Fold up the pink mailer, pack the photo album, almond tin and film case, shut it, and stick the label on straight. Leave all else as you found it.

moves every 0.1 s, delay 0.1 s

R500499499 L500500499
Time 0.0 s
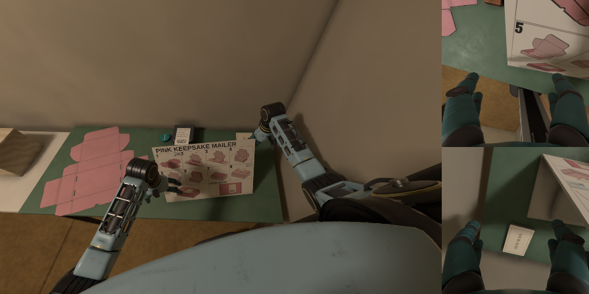C557 R547664356500600500404500472111t519434631i519566631m481566631r481434631e571610282 L442669301500600500596500528112t519566631i519434631m481434631r481566631e426615227 E484558

E510499
E534496
E567492
E600488
E622485
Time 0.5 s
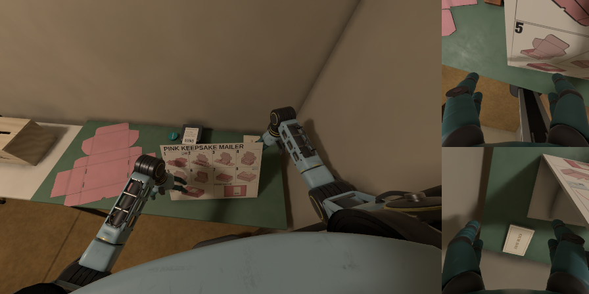C556 R566664346500600500401500488111t519434631i519566631m481566631r481434631e578610271 L454669310500600500599500512112t519566631i519434631m481434631r481566631e426616238 E493556

E628484
E617486
L499499499 E589489
E553494
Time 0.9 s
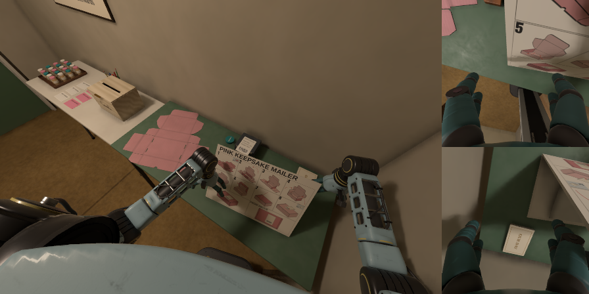C553 R614665299500600500408500538111t519434631i519566631m481566631r481434631e587611227 L498671322500600500593500462112t519566631i519434631m481434631r481566631e438617273 E522553

hold
hold
hold
hold
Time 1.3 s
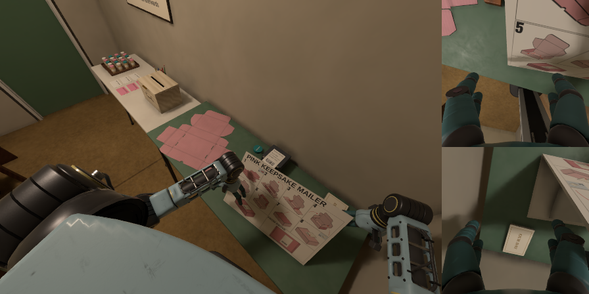C552 R622665283500600500413500550111t519434631i519566631m481566631r481434631e585611216 L509671321500600500587500450112t519566631i519434631m481434631r481566631e444617281 E530552

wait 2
R504494509505500497500 L495488503503500498500
R509487519510500494500 L491476507505500497500
R511476527513500492500 L487466509507500496500
R509466529514500492500 L487463510507500496500
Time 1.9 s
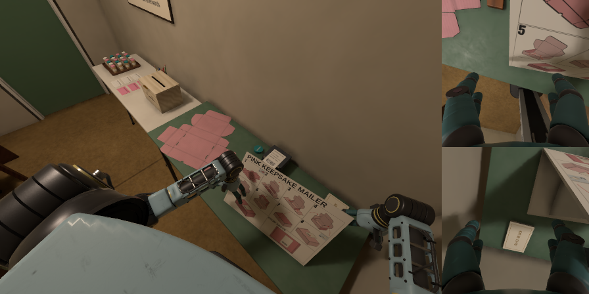C552 R623664286502600504413500550111t519434631i519566631m481566631r481434631e585611216 L508668322501600502587500450112t519566631i519434631m481434631r481566631e442617281 E530552

R505456528513500492500 L486463510508500496500
R502448526513500493500 L487463511508500496500
R499444524512500493500 L486463511508500496500
R499442524512500494500 L487465510507500496500
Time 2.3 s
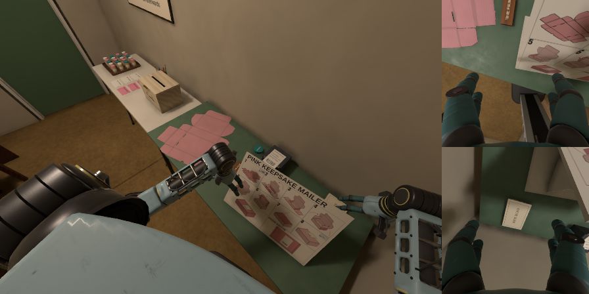C552 R626648297512597521413500550111t519434631i519566631m481566631r481434631e587610218 L504654327507599512587500450112t519566631i519434631m481434631r481566631e436616281 E530552

R498442523511500494500e503495515 L491475507505500497500e489496505
R498445522511500494500e503494517 L495487503
R498461515
hold
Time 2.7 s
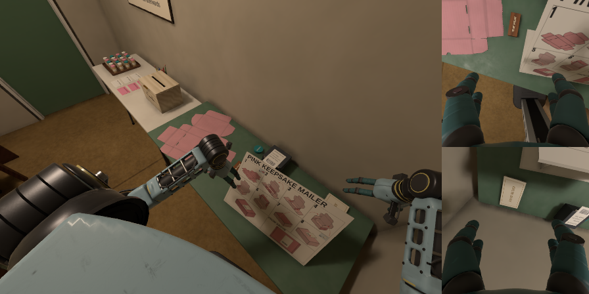C552 R626629305519592533413500550111t519434631i519566631m481566631r481434631e588608222 L501646329510598518587500450112t519566631i519434631m481434631r481566631e433615282 E530552

R500493502
hold
hold
hold
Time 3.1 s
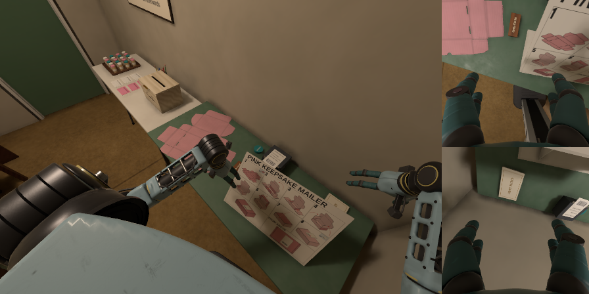C552 R626626307520592535413500550111t519434631i519566631m481566631r481434631e588608223 L501646329510598518587500450112t519566631i519434631m481434631r481566631e433614282 E530552

R499500499
hold
R498500498 L499499499
hold
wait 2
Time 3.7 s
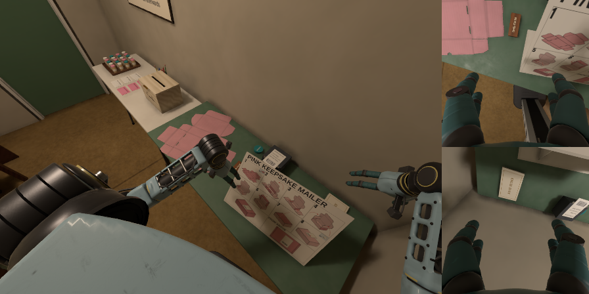C552 R626626306520592535413500550111t519434631i519566631m481566631r481434631e588608223 L501646329510598518587500450112t519566631i519434631m481434631r481566631e433614282 E530552

hold
L499500499 B500501500
B501505499
B503511498
B504518497
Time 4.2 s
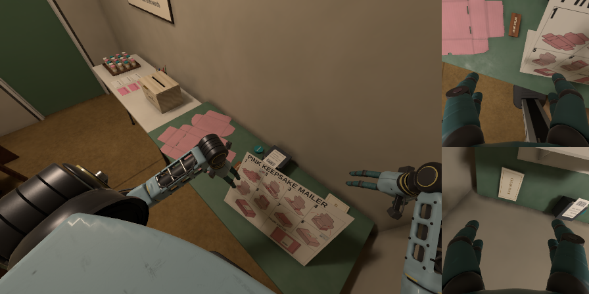C552 R625626307520592535413500550111t519434631i519566631m481566631r481434631e587608224 L501646330510598518587500450112t519566631i519434631m481434631r481566631e432615283 E530552

B506524496
B507530495
B508535495
B509540494
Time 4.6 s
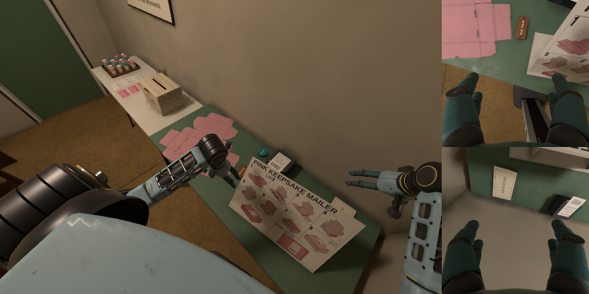C552 R625626307520592535413500550111t519434631i519566631m481566631r481434631e588608223 L501646329510598518587500450112t519566631i519434631m481434631r481566631e432614282 E530552

B511545493
B512550492
B513554491
B514558490
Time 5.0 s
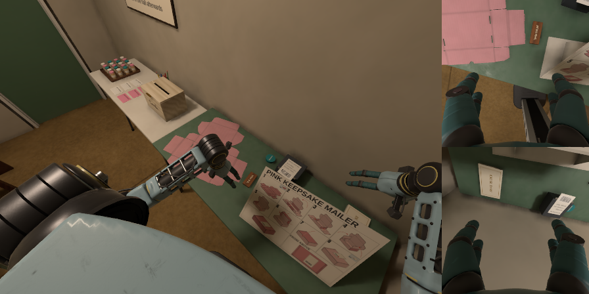C552 R625626307520592535413500550111t519434631i519566631m481566631r481434631e588608223 L501646329510598518587500450112t519566631i519434631m481434631r481566631e432615282 E530552

B515561490
B516564490
B517567489
B517569489
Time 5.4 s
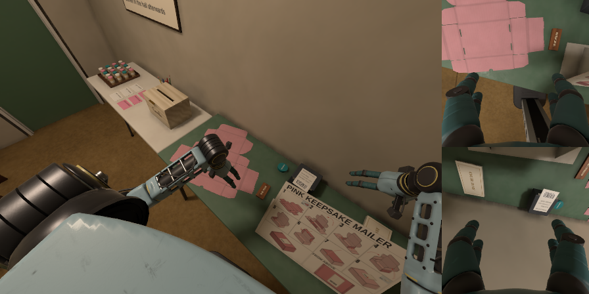C552 R626626307520592535413500550111t519434631i519566631m481566631r481434631e588608223 L501646329510598518587500450112t519566631i519434631m481434631r481566631e432614282 E530552

B517570489
B517571489
B517571488
B517571488
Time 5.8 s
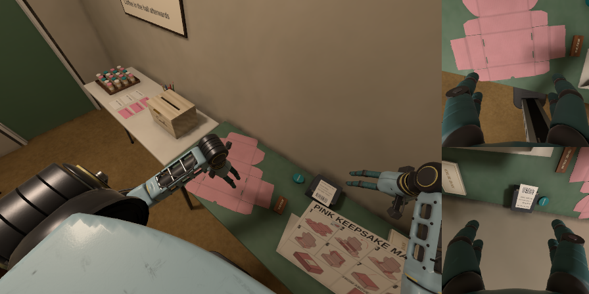C552 R626626306520592535413500550111t519434631i519566631m481566631r481434631e588608223 L501646329510598518587500450112t519566631i519434631m481434631r481566631e433614282 E530552

B517570489
B517569489
B517567489
B516565489
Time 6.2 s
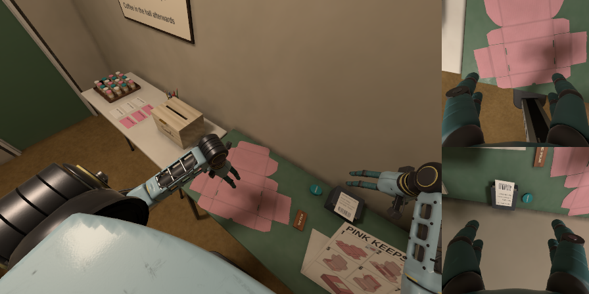C552 R626626306520592535413500550111t519434631i519566631m481566631r481434631e589608223 L501646329510598518587500450112t519566631i519434631m481434631r481566631e433614282 E530552

B515562490
L500499498 B514559491
B513555491
B512551492
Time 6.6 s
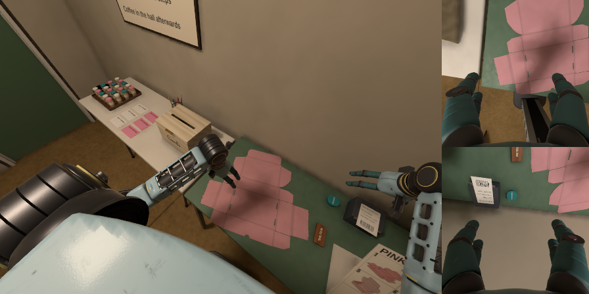C552 R626626306520592535413500550111t519434631i519566631m481566631r481434631e589608222 L501646329510598518587500450112t519566631i519434631m481434631r481566631e433614281 E530552

B511546492
B510541493
B509536494
B508531495
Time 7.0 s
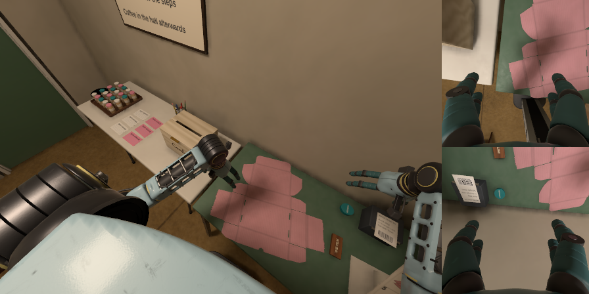C552 R626626306520592535413500550111t519434631i519566631m481566631r481434631e589608222 L501646329510598518587500450112t519566631i519434631m481434631r481566631e433614281 E530552

B506525496
B504519497
B503513498
hold
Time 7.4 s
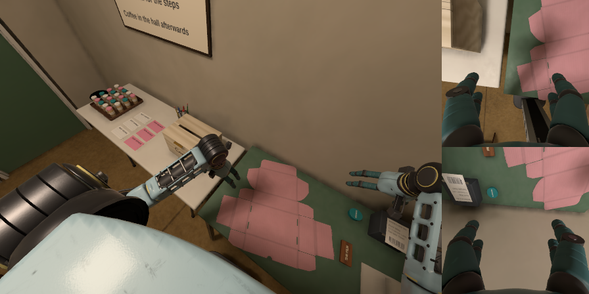C552 R626626306520592535413500550111t519434631i519566631m481566631r481434631e589608222 L501646329510598517587500450112t519566631i519434631m481434631r481566631e434614280 E530552

hold
hold
hold
hold
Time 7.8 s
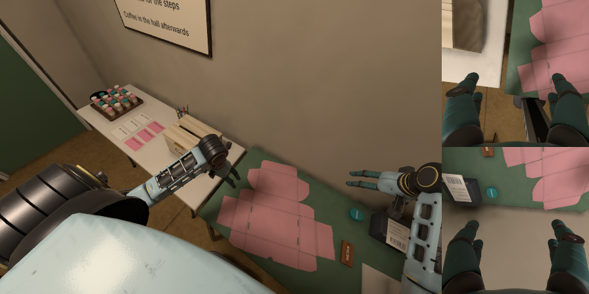C552 R625626307520592535413500550111t519434631i519566631m481566631r481434631e588608223 L501646329510598518587500450112t519566631i519434631m481434631r481566631e432614282 E530552

hold
hold
hold
hold
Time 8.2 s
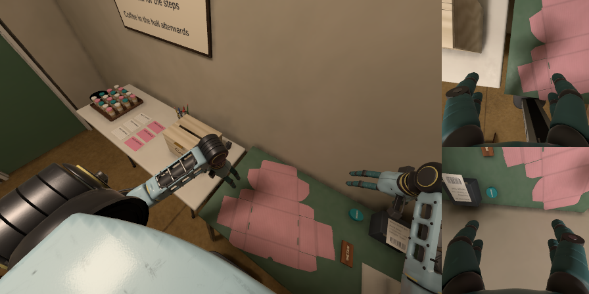C552 R626626306520592535413500550111t519434631i519566631m481566631r481434631e588608223 L501646329510598518587500450112t519566631i519434631m481434631r481566631e433614282 E530552

hold
E490501
E465503
E431505
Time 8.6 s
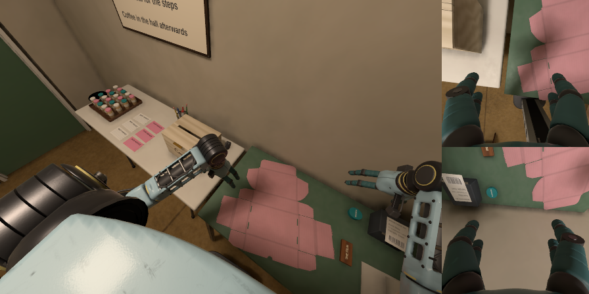C552 R623626311519592536412500547111t519434631i519566631m481566631r481434631e589608226 L497646329509598518589500454112t519566631i519434631m481434631r481566631e431614279 E528552

E400508
E384509
E388509
E411507
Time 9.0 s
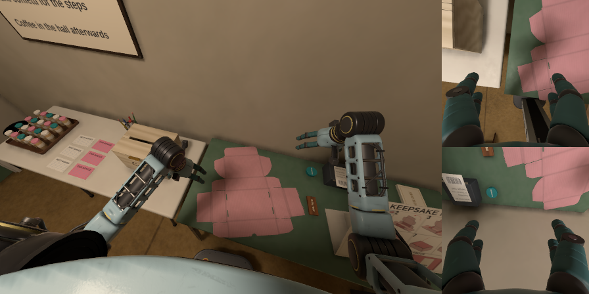C554 R578625355502592540400500505111t519434631i519566631m481566631r481434631e583607264 L456645319501598520600500495112t519566631i519434631m481434631r481566631e417614246 E503554

hold
hold
hold
hold
